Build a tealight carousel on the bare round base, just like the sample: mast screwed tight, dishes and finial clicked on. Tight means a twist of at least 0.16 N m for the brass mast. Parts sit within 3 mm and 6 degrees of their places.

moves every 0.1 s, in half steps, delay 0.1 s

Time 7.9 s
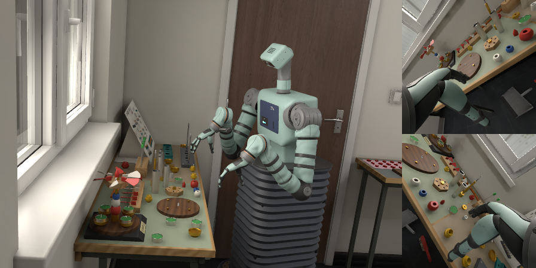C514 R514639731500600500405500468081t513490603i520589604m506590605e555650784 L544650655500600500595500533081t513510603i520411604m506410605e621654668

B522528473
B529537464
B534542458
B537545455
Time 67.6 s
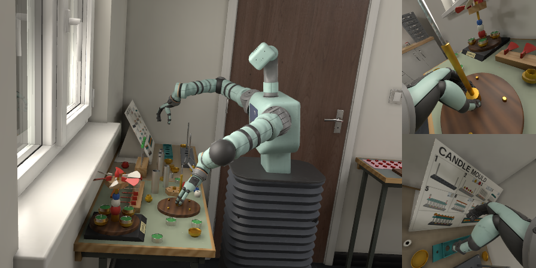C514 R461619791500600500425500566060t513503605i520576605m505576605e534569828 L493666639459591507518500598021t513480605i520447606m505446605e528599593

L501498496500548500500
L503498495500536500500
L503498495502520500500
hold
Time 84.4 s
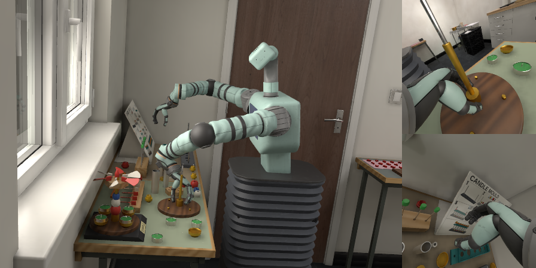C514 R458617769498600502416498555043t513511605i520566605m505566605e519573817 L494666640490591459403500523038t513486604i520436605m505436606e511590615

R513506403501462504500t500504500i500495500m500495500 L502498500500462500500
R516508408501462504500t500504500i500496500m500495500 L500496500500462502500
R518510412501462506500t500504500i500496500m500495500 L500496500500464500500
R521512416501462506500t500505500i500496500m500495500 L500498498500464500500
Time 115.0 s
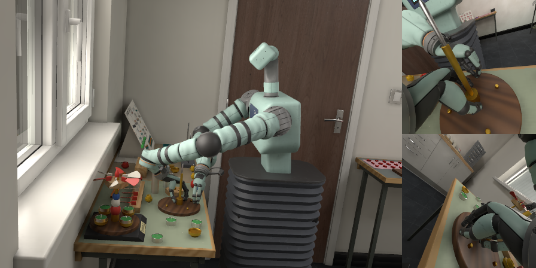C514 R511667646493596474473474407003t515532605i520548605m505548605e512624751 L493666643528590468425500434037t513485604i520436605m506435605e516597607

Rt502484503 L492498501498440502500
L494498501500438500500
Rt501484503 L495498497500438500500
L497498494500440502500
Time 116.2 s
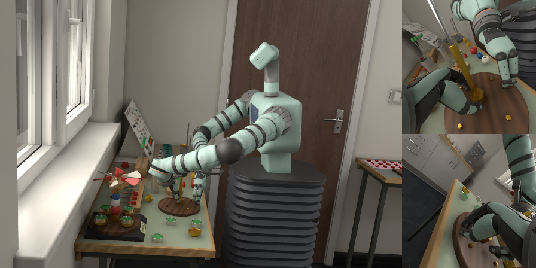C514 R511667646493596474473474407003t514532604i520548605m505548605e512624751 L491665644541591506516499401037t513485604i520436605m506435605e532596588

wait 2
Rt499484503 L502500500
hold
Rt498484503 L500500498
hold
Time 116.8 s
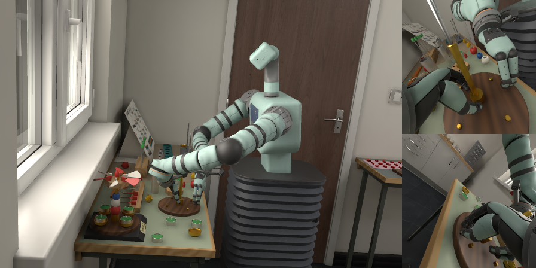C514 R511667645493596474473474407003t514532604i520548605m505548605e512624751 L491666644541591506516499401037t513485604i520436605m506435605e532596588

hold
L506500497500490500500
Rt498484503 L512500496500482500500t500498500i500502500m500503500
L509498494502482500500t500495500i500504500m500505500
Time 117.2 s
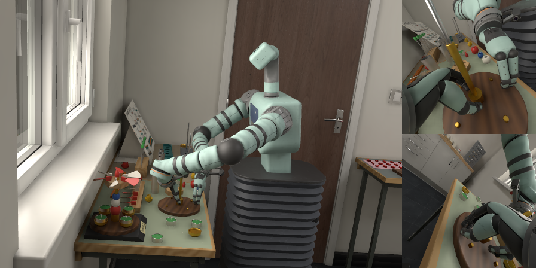C514 R511667645494596474473474407002t513533604i520548605m505548605e512624751 L492666643541591508521499402037t513485604i520436605m506436605e534596587

L504498497502484500500i500504500m500505500
Lt499496500i500504500m500505500
Lt499496500i500504500m500505500
Lt500501500i500504500m500505500
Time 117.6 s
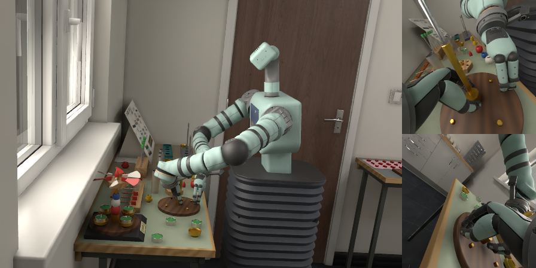C514 R511667645493596474473474407002t513533604i520548605m505548605e512624751 L493666643540591512530500404028t513482604i520441605m505442605e537595584

Li500504500m500505500
Li500504500m500501500
Li500504500m500499499
Li500504500
Rt498482503 Lt500493499i500502499m500505499
L500498500500508500500t501483496i499506498m499510497
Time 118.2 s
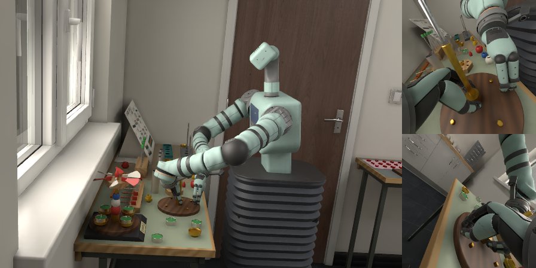C514 R511667645493596474473473407001t513534603i520548605m505548605e513624751 L492666643540591512529500404026t513483604i520446605m506444605e537595584

L500498500500518500500t501484497m499508498
L500498502500528500500t501483496i499508498m499509497
L501498504498538500500t501480494i499509497m500510496
L501498504498540500500t500479493i498511496
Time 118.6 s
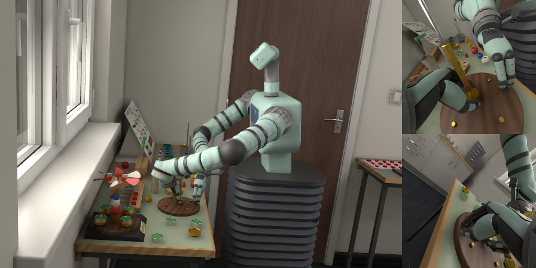C514 R511668645493596474473473407001t513534603i520548605m505548605e513624751 L492666643541591507517500401022t514480604i520446605m505446605e534596587

L501498504500538498500m500510496
L502498502500530498500t498476492i498511496m500511496
Rt498482504 L502498502500520500500t497473490i499513496m500512495
L502496500500512500500t496470488i498514495m500513495
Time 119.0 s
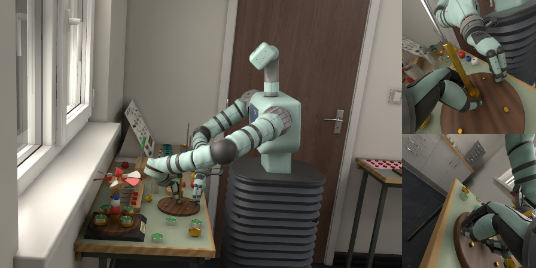C514 R511668645493596474473473407001t514534603i520548605m505548605e513624751 L492666643542591496490500401021t518480604i519447605m504448604e528598593

Lt495470488
L502498500t494470488
Rt498480503 L502498500i499514495
Lt496477492i500510496m501510496
Rt497479503 Lt498492498i500504499m501503499
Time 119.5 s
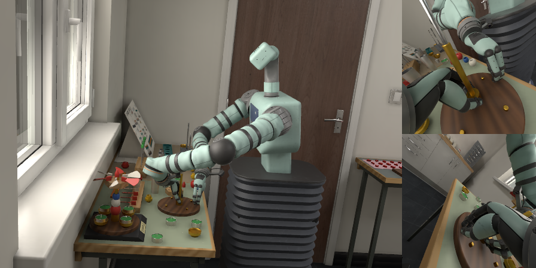C514 R511668645493596474473473407000t513535604i520548605m505548605e513624751 L492666643542591494485501401020t518480605i519447605m503448604e527598594

Lt500501500i499499500m500499500
Rt497478504 Lt500501500i499498500
Lt500502500i499498500m500498500
L500498500498500500500t500502500i500498500m500497500
Rt497478503 Lt499505499i500495500m500493500
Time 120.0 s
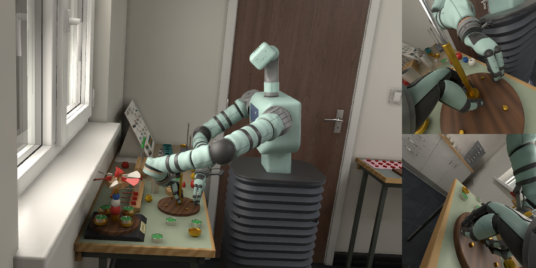C514 R511667645493596474473473407001t513534604i520548605m505548605e513624751 L493666643542591494485500401024t518482605i519445605m503446604e527598594

Lt497504500i501493500m501490501
Lt496503500i501494500m502493501
Rt497477503 Lt496500500i501496500m502496501
hold
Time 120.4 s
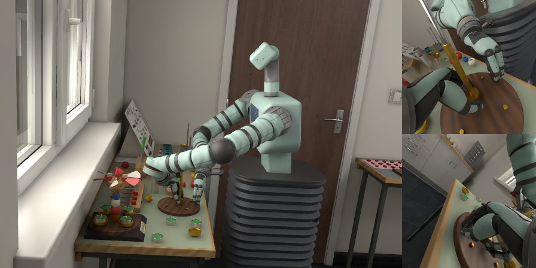C514 R511667645493596474473473407001t513534603i520548605m505548605e513624751 L493666643542591493485499401036t516486604i519438605m504437605e527598594

Lt498499500
Rt497477503 L502498502500496500500
L500498500500480500500e512492484
L499496496500458500500
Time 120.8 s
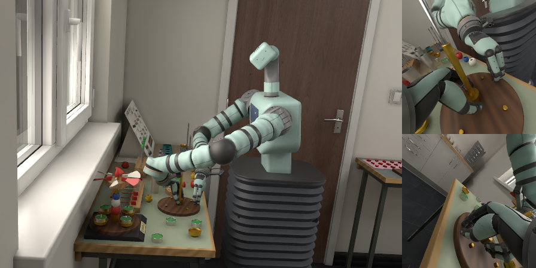C514 R511667645493596474473473407002t513533603i520548605m505548605e513624751 L493666643542591495489500401037t513486604i520436605m505436605e527598593

L501496494498434500500
L501498492498422500500t500497500i500502500m500503500
Rt498477503 L501498494500434502500t500495500i500504500m500505500
L502498498502452502500i500504500m500505500
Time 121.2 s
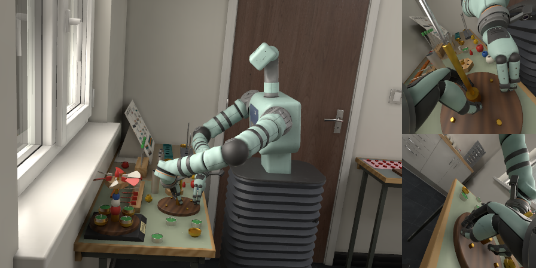C514 R511667645493596474473473407002t513533603i520548605m505548605e512624751 L492666642541591511531498405036t513485604i520437605m505437605e537595584

L500498500502474500500t500496500i500504500m500505500
Rt499478503 Lt500496500i500504500m500505500
Rt499479503 Lt500496500i500504500m500505500
Lt499501500i500504500m500505500
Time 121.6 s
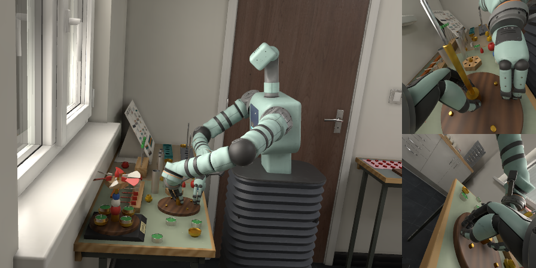C514 R511667645493596474473473407003t513532603i520548605m505548605e512624751 L492666642536591521552499414026t513480605i520442605m505443605e542594580

Li500502501m500500499
Rt498480503 Lt500487497i499504499m500506497
Lt502474492i499509497m500511495
L502498500500502500500t503468487i498515494m499516493
Rt499481504 L500498502500510500500
L500498502500522500500t503469487m499517492e480502513
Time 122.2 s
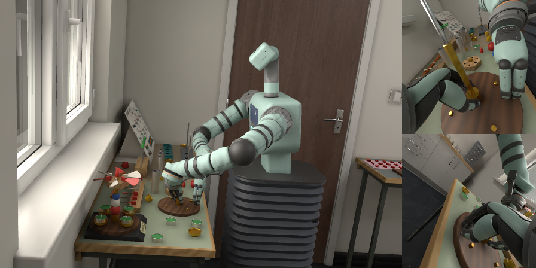C514 R511667645493596474473473407003t513532603i520548605m505548605e512624751 L492666642537591521551499414021t513478604i520444605m505445605e542594580

Rt499482504 L499498504500536500500i498515495m500517493
Rt499482503 L499498504500546500500
L501498504500550498500
L505498503498548498500
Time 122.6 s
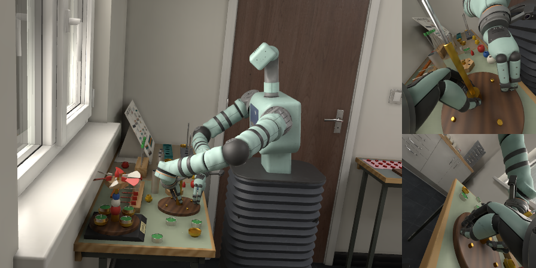C514 R511667645494596474473473407002t514533604i520548605m505548605e512624751 L492666642540591512528500404021t517479605i520445605m504446605e537595584

Rt497481503 L507496503498538500500t497468486m501514494
L506498501498526500500
Rt495481503 L506498499500514498500t495468486m501513495
hold
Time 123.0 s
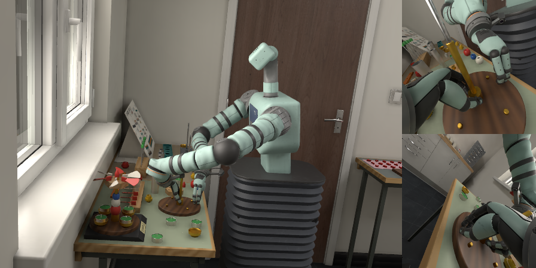C514 R511667645494596474473473407002t515533604i520548605m505548605e512624751 L492666643542591500501499400020t519478605i520444605m505447605e530597590

Rt494480503
Lt493468486
Lt495476491i498512496m500510495
Rt493480502 L506498499498498500500t498491498i499504499m500504499
L508498499498490500500t501500500i500499500m500499500
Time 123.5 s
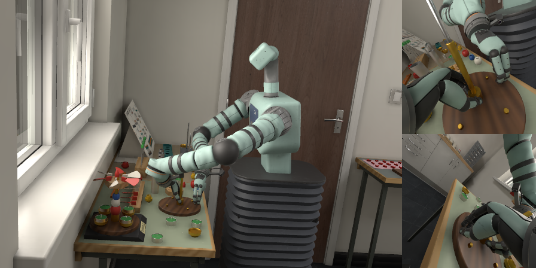C514 R511667645494596474473473407002t515533604i520548605m505548605e512624751 L492666643542591500500500400020t518478605i520444605m505447605e530597590

Rt492479502 L508498499500482498500t501501500
L508498497500476498500t501502500i501498500m500498500
L508498497500472500500t501502500i500498500m500498500
L504498497500472500500t499505500i500494500m500494500e519488483
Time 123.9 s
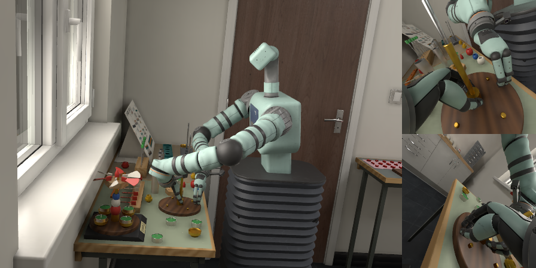C514 R512667645494596474473473407003t514532604i520548605m505548605e512624751 L493666643542591504510499401024t518480605i520443605m505445605e533597587

Rt492480503 L500498498500480500500t497506500i500493500m501492500
R496514503t492476502i500504500m500504500 L498496500500486500500t496504500i500496500m501491500
R499500504t492469501i500509500m500509500 L496490501t496502500m501496500
R503482506t492463499i500512500m500512500 L491478497t497500500m500499500
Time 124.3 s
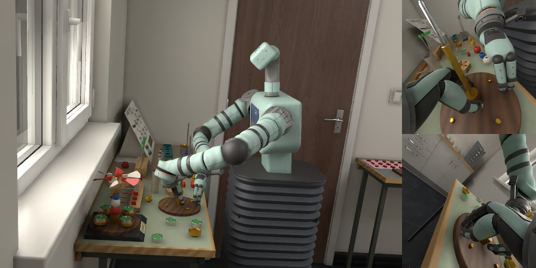C514 R512667645494596474473473407003t513532604i520548605m505548605e513624751 L493666643541591511528499404037t516486605i520436605m505436605e537595584

R522460509t494464498 L489472498m500502500
R546444511t499480497 L490468502
R562450510t505510500 L494470501m500501500
R566466510t506520501 L496478499
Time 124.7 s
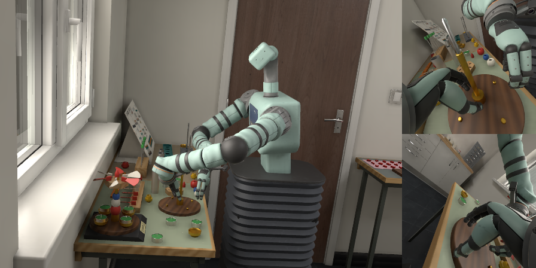C514 R516660646493597475473474407051t506496603i520560605m505560605e512624752 L491661642541591512529499404038t513486605i520436605m505436605e537592584

R554480507t505519501 L498488500
R537488506t503511500
R519494505 L500498502
R507498503
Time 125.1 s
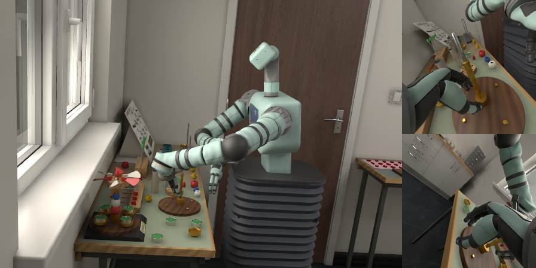C514 R528655648493596475473474407032t512516605i520560605m505560605e515627751 L490658641541591512529499404037t513486605i520436605m505436605e536591584

hold
hold
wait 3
R501498504 L503496504
hold
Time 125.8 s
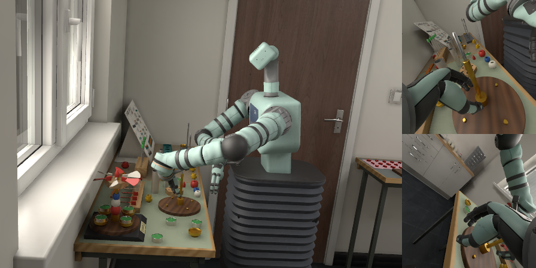C514 R528655648493596475473474407030t513518605i520560605m505560605e515627751 L490658641541591512529499404037t513486605i520436605m505436605e536591584

hold
hold
R505482505t500495500i500506500m500506500e490490500 L496482499498494502500t499505500i500495500m500495500
R506462511t500489500i500512500m500512500 L491466493499488504500t499510500i500489500m500489500
R497442519500502500500t500486500i500514500m500514500 L492456485497482509500t499511500i500489500m500489500
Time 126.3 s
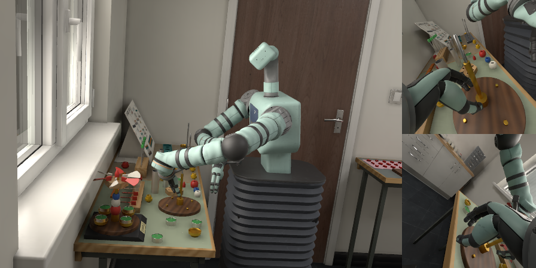C514 R528655648493597475473474407030t513518605i520560605m505560605e514626751 L490658642540591512530499404038t513486605i520436605m505436605e537590583

R484424527502506500500 L494452477496476511500
R473416535502510500500 L499456468494472513500
R464416542502512500500 L503468459492470513500
R457418545504514499500 L505480457492468513500
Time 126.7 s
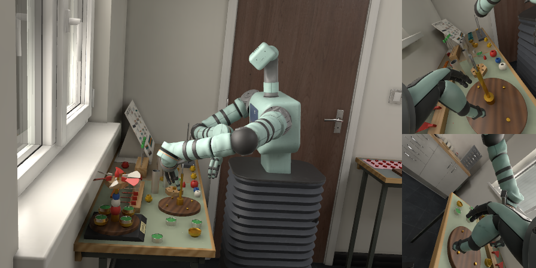C514 R525638654492597476469474408058t512504605i520575606m506575606e509620753 L487647636530594515547499412060t512497605i520425605m505424605e545582577

R451422548504514499500 L507486456492468511500
R448428553504516499500 L509492456492468511500
R444436556504518497500 L509496456490468512500
R439442559504518497500 L509498456487468510500
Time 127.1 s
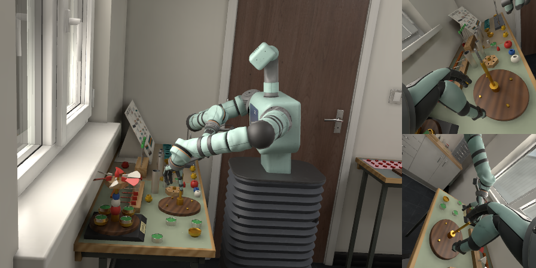C514 R515623663491597479460477411060t513503605i520575606m506575605e502609760 L488645627519597515565499424061t512498605i520425605m505424605e556574573

R435450563504518499500 L509500454487468510500
R434462567506518499500 L511500454487470510500
R430474568506518497500 L514500451487470508500
R428488568504518497500 L517500453487472508500
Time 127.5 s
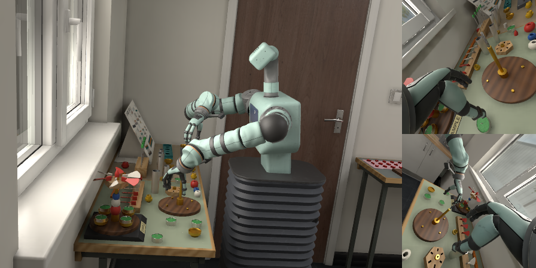C514 R499611678490598484447481418060t513503605i520575606m506575605e499599773 L490645615506599508584499445061t512498605i520425605m505424605e565568571

R430504570504518499500 L519500456489476506500
R432522570504516499500 L519498465492482503500
R436536567504516497500 L516498473494488503500
R441550560502514498500 L508498489496494501500
